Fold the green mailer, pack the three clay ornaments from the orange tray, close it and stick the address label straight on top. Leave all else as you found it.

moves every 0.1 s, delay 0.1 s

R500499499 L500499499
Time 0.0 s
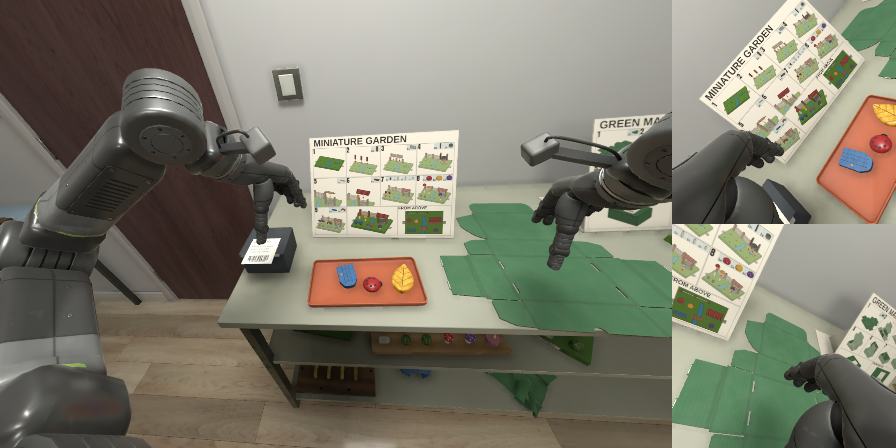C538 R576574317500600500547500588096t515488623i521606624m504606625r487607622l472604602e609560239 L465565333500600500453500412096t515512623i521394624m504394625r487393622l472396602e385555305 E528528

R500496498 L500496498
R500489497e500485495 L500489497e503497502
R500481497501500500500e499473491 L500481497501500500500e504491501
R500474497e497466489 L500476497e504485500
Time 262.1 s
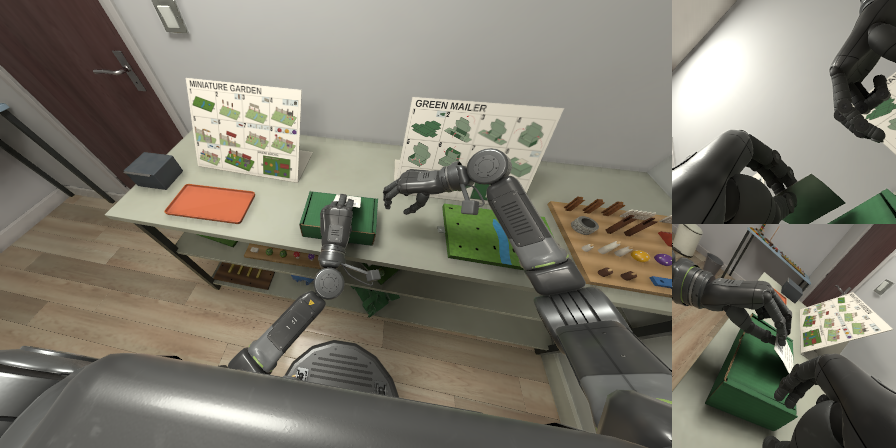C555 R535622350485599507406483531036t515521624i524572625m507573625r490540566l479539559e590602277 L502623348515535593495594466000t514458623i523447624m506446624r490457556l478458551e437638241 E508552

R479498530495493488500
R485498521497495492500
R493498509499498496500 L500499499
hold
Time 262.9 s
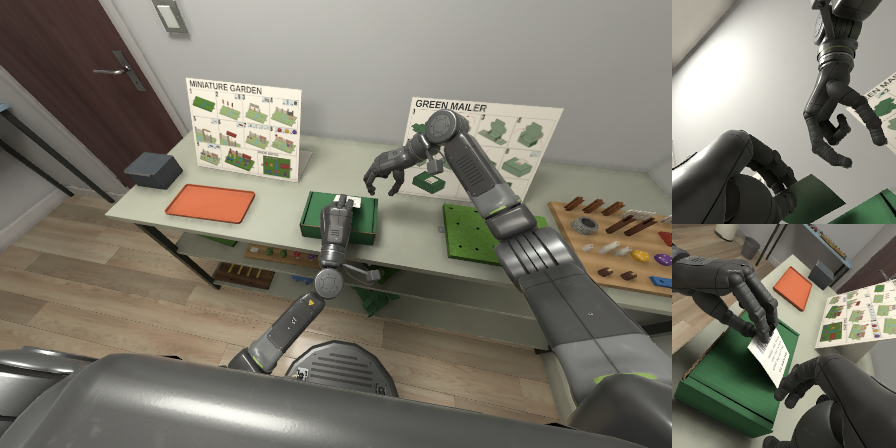C555 R528622361499600500403499522036t515521624i524572625m507573625r490540566l479539559e580593289 L502623348515535593495594466000t514458623i523447624m506446624r490457556l478458551e437638241 E508552

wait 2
R500498498 L500498498
hold
L499499498
hold
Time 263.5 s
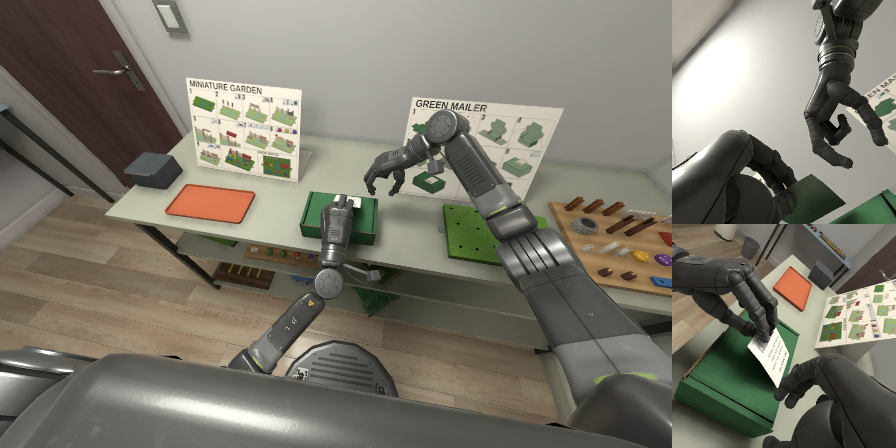C555 R528622360499600500403499523036t515521624i524572625m507573625r490540566l479539559e580593289 L502623348515535593495594466000t514458623i523447624m506446624r490457556l478458551e437638240 E508552

Lt501492497
R497500499
R485501500 L500503500
R469504502 L499507500499500501500e494500505
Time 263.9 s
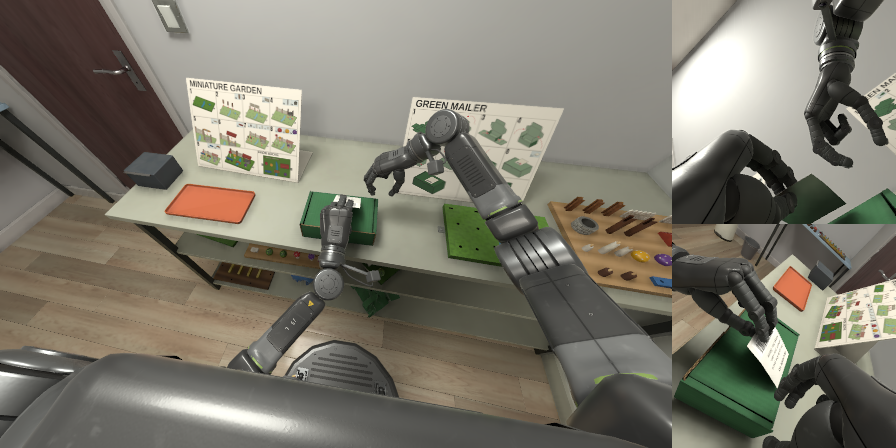C555 R527622360499600500403499523036t515521624i524572625m507573625r490540566l479539559e579593290 L502623348515535593495594466000t515458623i523447624m506447624r490457556l478458551e437638241 E508552

R456506503 L499508499497500501500e493500504
R451507504 L499507497495500501500e496500499
R458511502 L499507495494500501500e498500496
R471515500 L499507495494500501500e498500496
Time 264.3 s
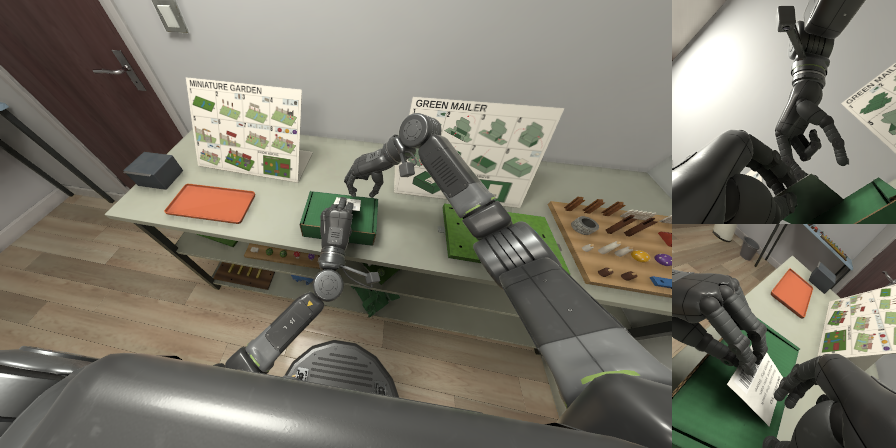C555 R509625362499600500403499522036t515521624i524572625m507573625r490540566l479539559e567593293 L502627347514540591494592461000t515458623i523447624m506447624r490457556l478458551e435638241 E508552

R486517498 L500503497496500500500
R496517498
R500514498500500499500
R501511499500500498500
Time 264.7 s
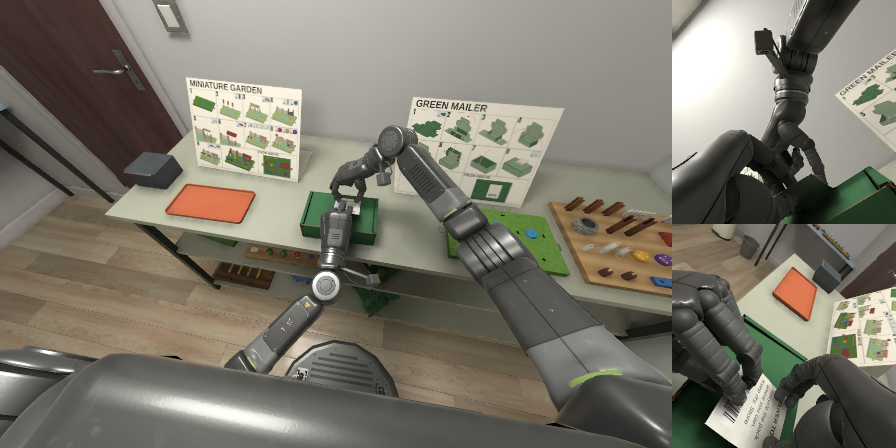C555 R504632362499600500403499523036t515521624i524572625m507572625r490540566l479539559e564596293 L502628346514544589493590456000t515458623i523447624m506447624r490457556l478458551e435638240 E508552

R501510499 L500499499
hold
hold
Lt500493498i499504498m500504498
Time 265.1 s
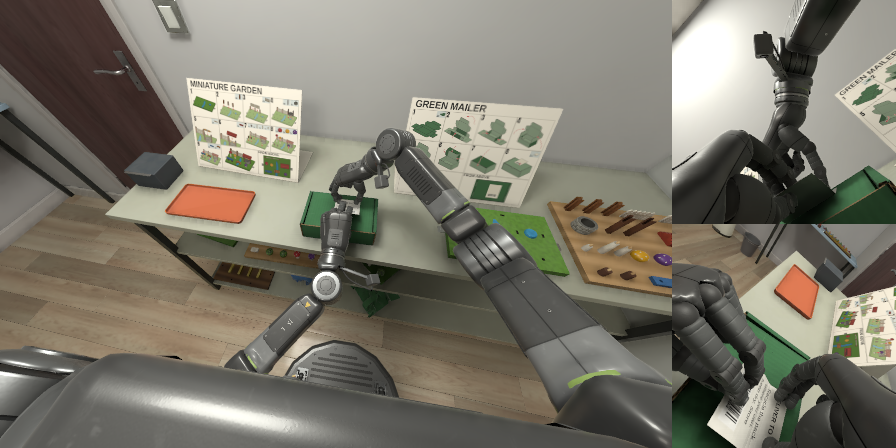C555 R504632362501600501403500523036t515520624i524572625m507572625r490540566l479539559e564596293 L502629347514544589494590456000t515459623i523447624m506447624r490457556l478458551e435638241 E508552

Ri500501501 Lt500497499i500502499m500501499
Rt499501501m499502502 Lt500501500i500499500m500499500
Rt499502501 Lt500501500
Ri500502501 Lt500502500i500498500m500498500
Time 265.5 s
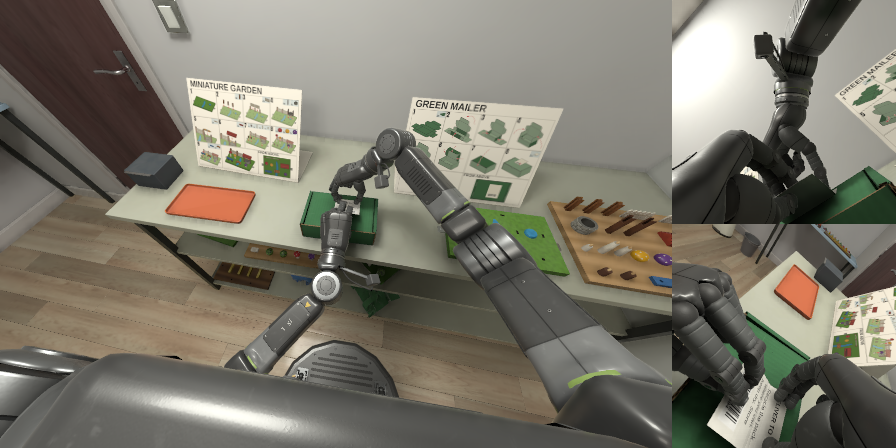C555 R504632362500600501403500522036t515520625i524571625m506571625r490540566l479539559e564596294 L502628347514544589494590457000t515460624i523447624m506446624r490457556l478458551e435638241 E508552

Rm500503501 Li500497500m500497500
Lt500505499i500494500m500494500r500500501l500500501
Rt500502499m500503501 Lt501507500i500494501m500493501r500503503l501502503
Lt501507500i500495501r500502506l501503504
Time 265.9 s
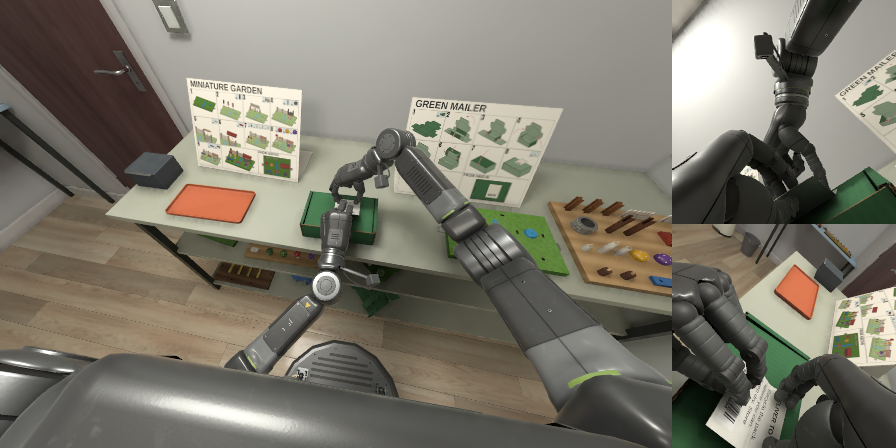C555 R504632362501600501403500522036t515521625i523572626m506572625r490540566l479539559e564596294 L502628347514544589493590457008t514465624i523442624m506442624r490457557l478458552e435638241 E508552

Ri501502500m500503501 Lt501506501i500497501r500501504l500501504
Lt501504500r500500503l500500503
Ri501503500m500504501 Li500499500m500499500r500500502l500500503
Lr500500502
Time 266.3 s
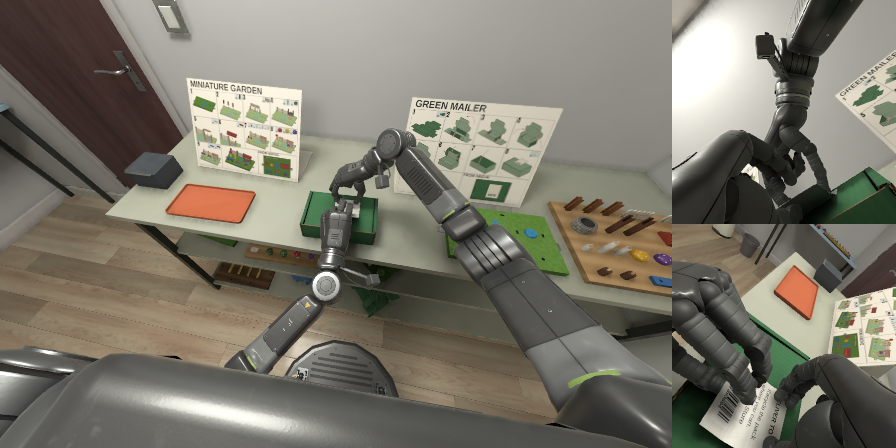C555 R504632362500600501403500523036t515521624i524572625m506572625r490540566l479539559e564596294 L502628347514544589493590457019t515472624i523438625m506438625r490459562l478460557e435638241 E508552

L499501497t501499500r500500502e495499500
L498501492r500500502l501500501e490499499
Rt499500500 L498501488t501497500r500500502e489499497
Rm500504502 L498500484t500496500l501500501e488499495
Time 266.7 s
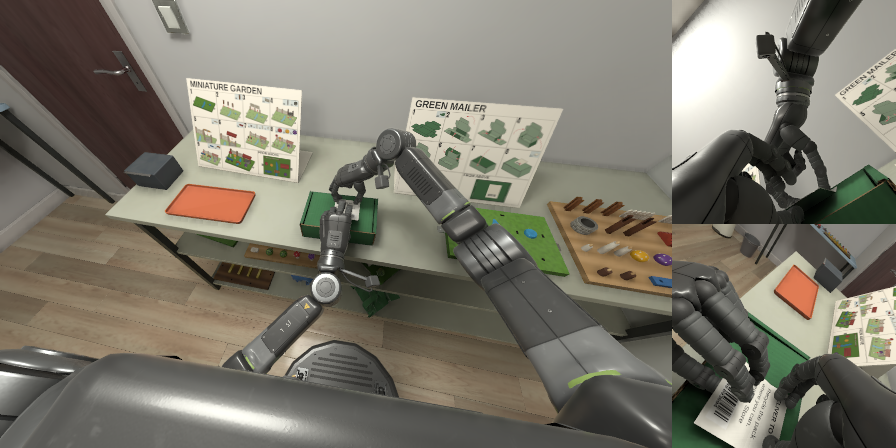C555 R504632362500600501403500522036t516522624i524573625m506572625r490540566l479539559e564596293 L501629345514544589493590457020t516473625i523438625m506437625r490459565l479460559e432638241 E508552

L495498475e482498491
Ri499502500 L491495466t500496499e478497482
Rt496500501 L480490461t499496499
Rt498500500 L470485462t500497499
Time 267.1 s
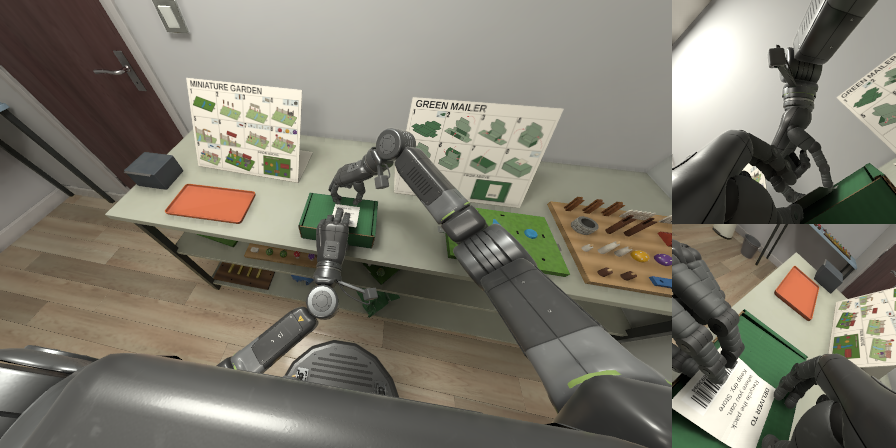C555 R503632362500600501403500522036t515522624i524574625m506573625r490540566l479539559e564596293 L498628334515544589494590457017t515469625i523438625m506437625r490459566l479460559e423637234 E508552

Rt499500500m500503501 L467486469
Rt500504499i500497500m500498500r500500499l500500499 L473489477
Rt500506499i500496500m500497500r500500497l500500497 L484493487
Rt500508499m500496500 Lt500501500
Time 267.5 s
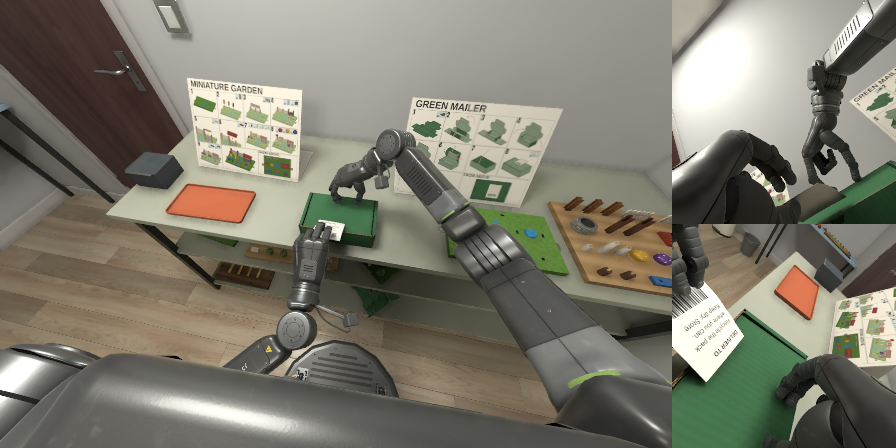C555 R504632362500600501403500522036t515522624i524574625m506573625r490540566l479539559e564596294 L486622322515544589493590457014t515467624i523438625m506437625r490459566l479460559e411632225 E508552

Rr500500497l501500497
Rt500502500m500498500r500500497 L501500502t499502500
Rt500499500r500500497l500500498
Rt500497500m500501500r500501498l500501498
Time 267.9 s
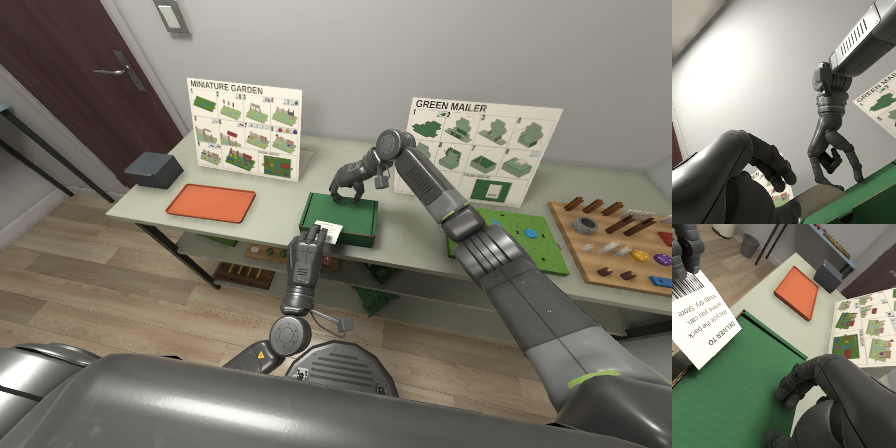C555 R503632362500600501403499522029t515528623i524573625m506570624r490540562l479540555e564596293 L485622321514544589494590457016t515468624i523438625m506437625r490459566l479460559e411632225 E508552

Ri500498500l500501500 L501500502
Rt500496501i500499500m500502501r500501501l500500501 L502501503t500500501
Rt500496501r500500502l500499502
Rr500500502l500499502
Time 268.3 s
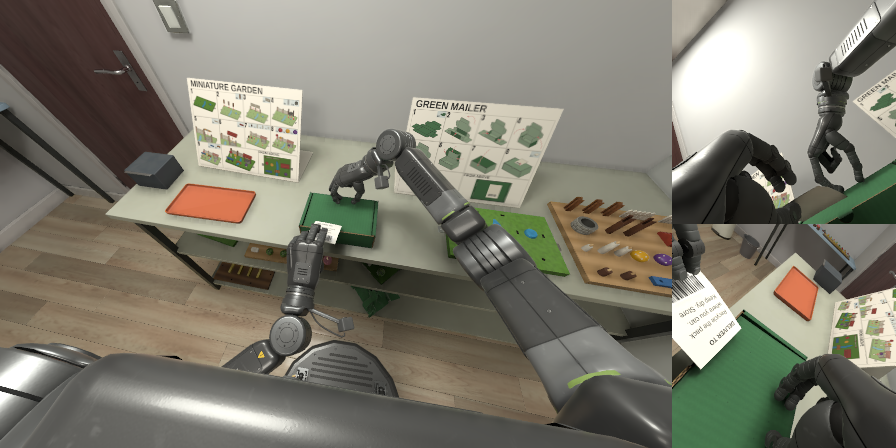C555 R503632362499600501403499522030t515527623i524573625m506570624r490541561l479540555e564596293 L485622322514544589494590457017t515469624i523438625m506437625r490459566l479460559e411632225 E508552

Rr500500502l500500502
Rt500495501
Rr500500502l501500501
hold
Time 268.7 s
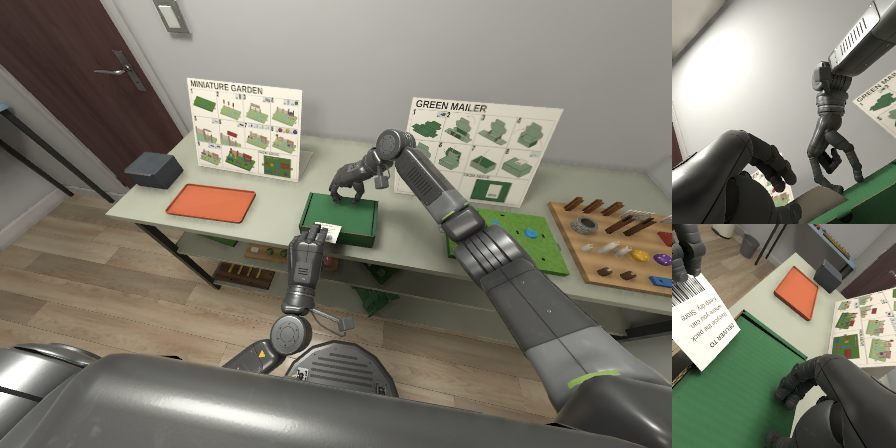C555 R503632362500600501403499522030t515527623i524573625m506570624r490541563l478540557e564596293 L485622322514544589494590457017t515469625i523438625m506437625r490459566l479460559e411632225 E508552

Rl500500501 Lt501500499
R505508500 Lt501494499i500503500m500504500
R504504499499502500500 L501497502t500494500i500504500m500505500
R505496499499503501500 L501495504t500496500i500504500m500505500
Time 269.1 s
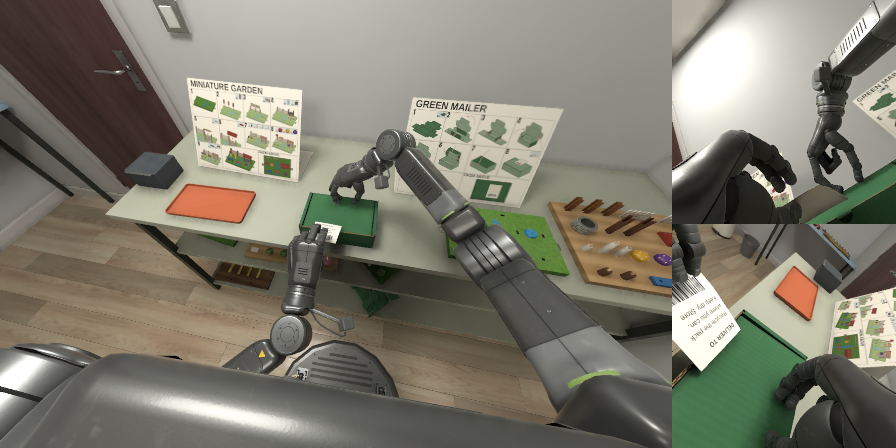C555 R503632362500600501403500523031t515526623i524573625m506571624r490541565l478540558e565596293 L485622322514544589494590457012t515466624i523439625m506439625r490459566l479460559e411632225 E508552

R508485499 L501492504t500496500i500505500m500505500
R514475499t500497500m500501500r500499501l500500501 L502491503t500495500i500505500m500505500
R528477496i500501500 L502493502i500505500m500505500
R538484495t500499500 L502495503t500496500i500505500m500505500
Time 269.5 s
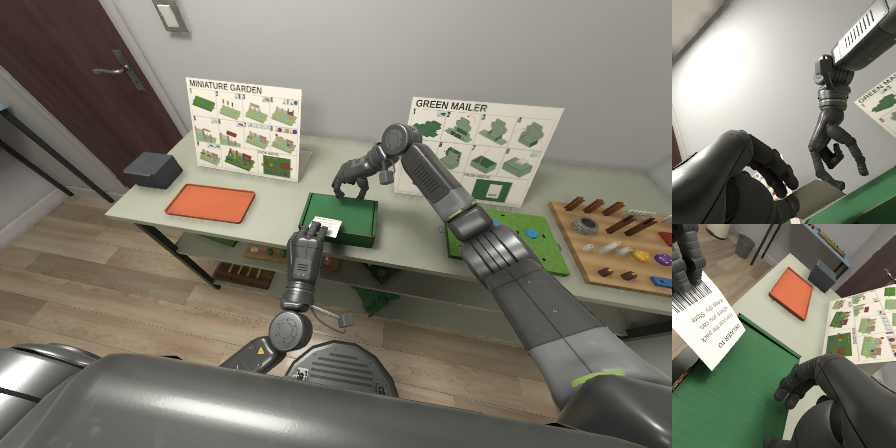C555 R508626361499600500403499525035t515521624i524572625m506572625r490540565l478540559e570595292 L486619323514544589494590457000t515461625i524445625m506446625r490459566l479460559e412633226 E508552

R538489495l501499501 L503496503t500497498i500501499m500501499
R527492497 L503497503t501491496i499503498m500502497r500500498l500500498
R514496498 L502498503t501486494i498505497m499505496r500500497
L503499506l500500497
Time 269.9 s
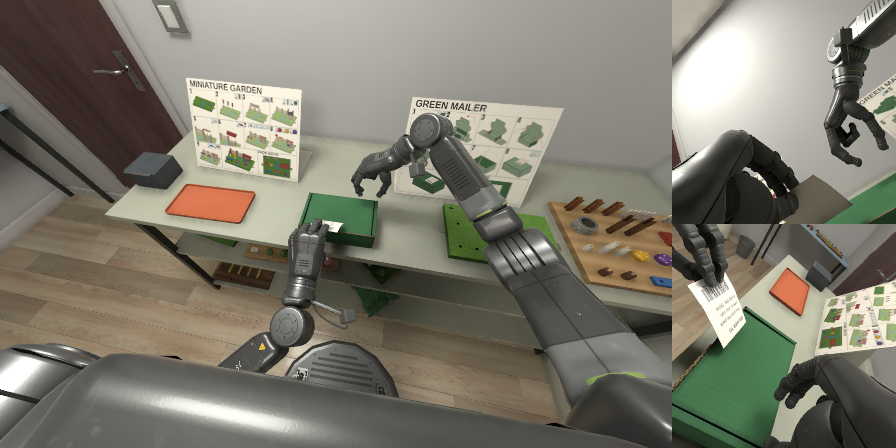C555 R521622360499600500403499525037t515521624i524573625m506573625r490540566l479539560e577594290 L486618324514544589494590457000t515459624i524447625m506447624r490459564l479460558e414633227 E508552

L507501511503500500500r500500497
L512503515505500500500t502489496r500500497l501499498
L514504517506500499500m500505498l501499498
L514504518506500499500r500500497l500499498
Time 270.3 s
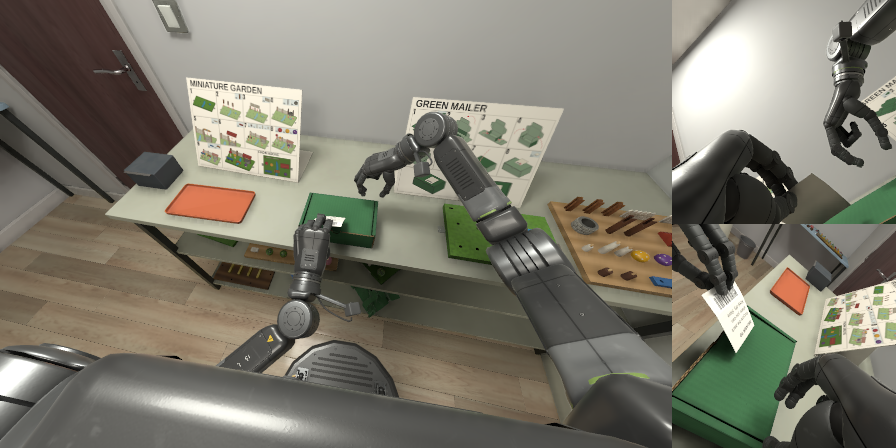C555 R521622359499600500403499525037t515521624i524573625m506573625r490540566l479539560e577594290 L490619330514540591494592461000t515458623i523447625m506447624r490459561l479460555e418635233 E508552

R500499500 L513504518505500499500l500500498
L513504517505500499500
L513504517506499499500r500499498l500499498
L513503517506499499500
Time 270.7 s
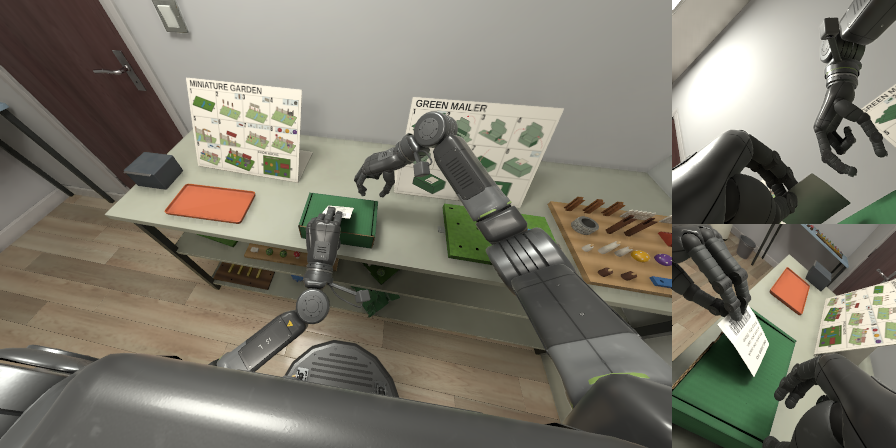C555 R521621359499600500403499525037t515521624i524573625m506573625r490540566l479539560e577594290 L496620337515532594495595469000t515458623i523447625m506447624r490460558l479459553e423637241 E508552

L513503517505500499500
L511503514504500500500r499499499l500500499
L506502507503500500500
L502500502
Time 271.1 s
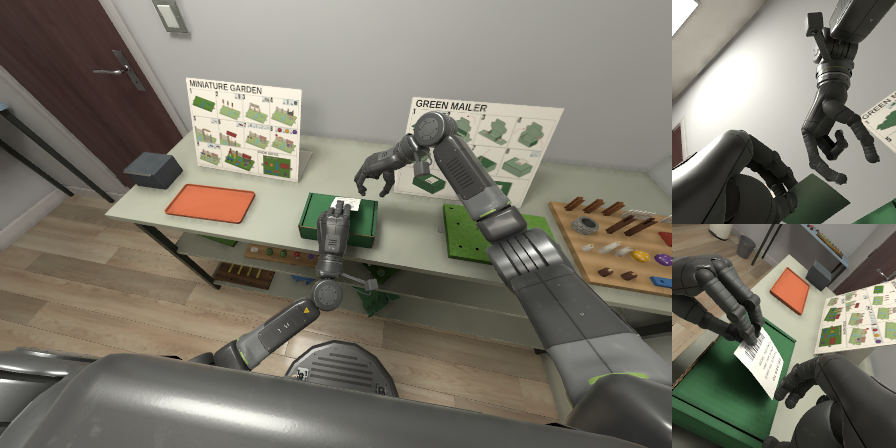C555 R521622359499600500403499525037t515521624i524573625m506573625r490540566l479539560e577594290 L501622344514525596496597475000t515458623i523447625m506447624r490458557l478458551e427637248 E508552

hold
hold
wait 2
L499499498
L498499497
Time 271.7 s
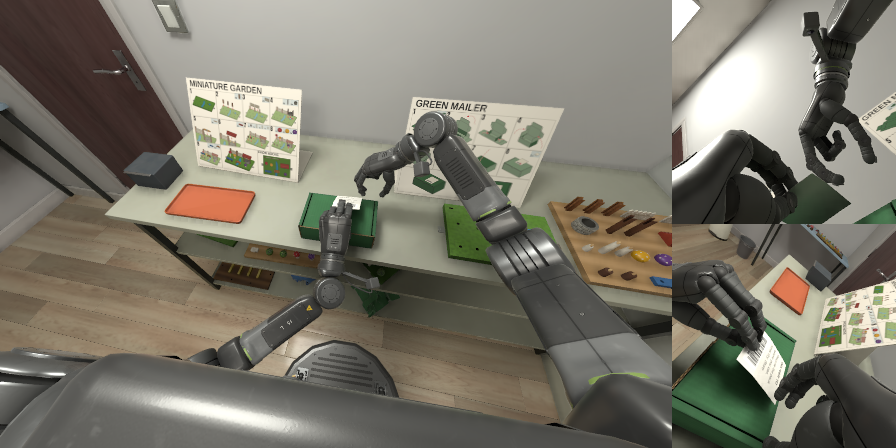C555 R521622359499600500403499525037t515521624i524573625m506573625r490540566l479539560e577594290 L501622344514524596496597476000t515458623i523447625m506447624r490458556l478459551e427637248 E508552

hold
hold
R498500499 L500500499499500500500
R488502500 L500503500496498500500
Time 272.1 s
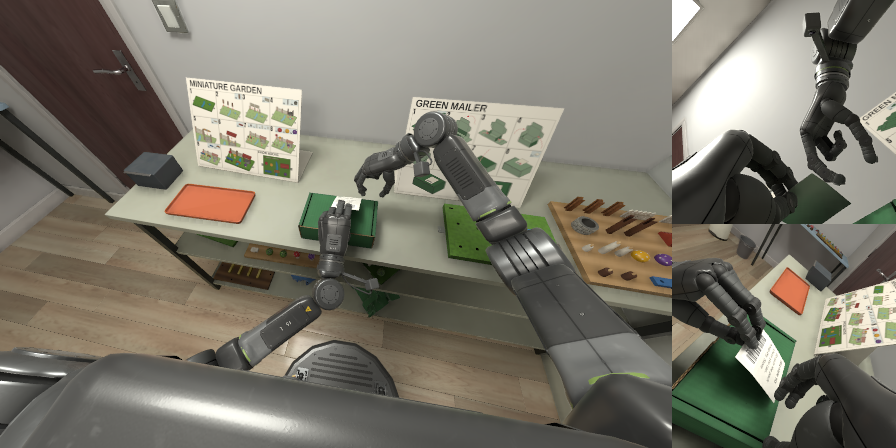C555 R521622359499600500403499525037t515521624i524573625m506573625r490540566l479539560e577594290 L501622344514524596496597476000t515458623i523447625m506447624r490458556l478459551e427637248 E508552

R477504500 L500506500494497501500e505501497
R471505499 L499506499493497501500e501500501
R470506499 L499505499494499500500e498499502
R471506500 L499505498495500500500e498499501
